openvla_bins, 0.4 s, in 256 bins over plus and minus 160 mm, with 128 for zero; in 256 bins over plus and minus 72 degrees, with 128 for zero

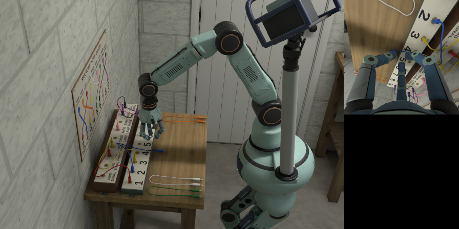R -87 87 1764, 3 80 61, -97 -13 22, 21, tips 0 -21 147, 14 9 146, -15 9 147. Base. Camera 1239, 2 -82 -57

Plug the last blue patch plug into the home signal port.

144 123 166 123 82 100 38 128 128 128 128 128 128 128 128 128 128 128 128
